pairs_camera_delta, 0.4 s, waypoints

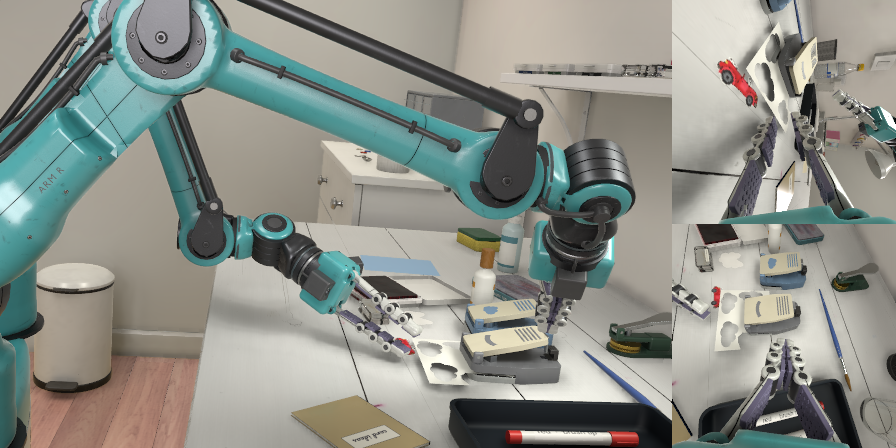R 268 119 899, 6 63 78, 97 14 -19, 0. L 94 159 1021, 76 53 -38, 46 -85 -26, 23. Camera 394, 10 -97 -21

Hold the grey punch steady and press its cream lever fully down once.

R: grip=+1 | L: position x=+11 y=-26 z=-6 rotation rx=+18.3 ry=+7.9 rz=+1.0 grip=+16
